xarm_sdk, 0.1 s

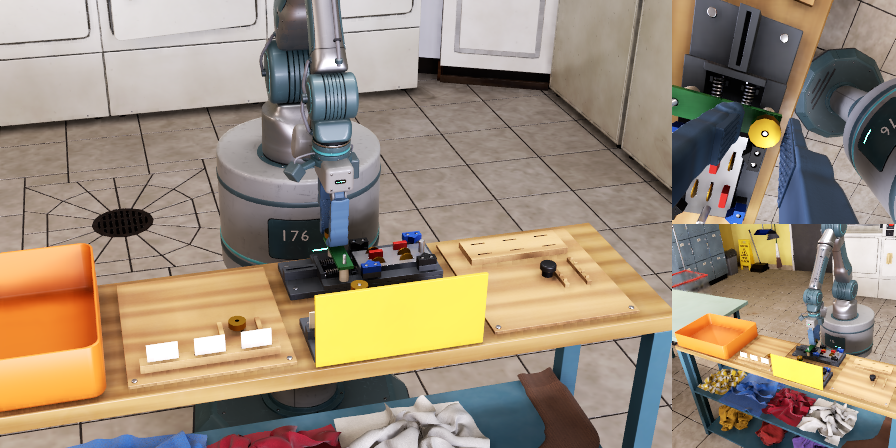R 395 29 867, -7 -1 -100, -98 -16 7, 38. Base. Camera 1927 -116 1725, -87 9 -48, 10 99 0
arm.set_servo_cartesian([394.9, 28.7, 866.6, 176.2, 0.2, -80.8])
arm.set_gripper_position(359)
base.move(0.0, 0.0, 0.0)

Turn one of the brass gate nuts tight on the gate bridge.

arm.set_servo_cartesian([398.2, 21.1, 866.5, 176.1, 0.3, -52.8])
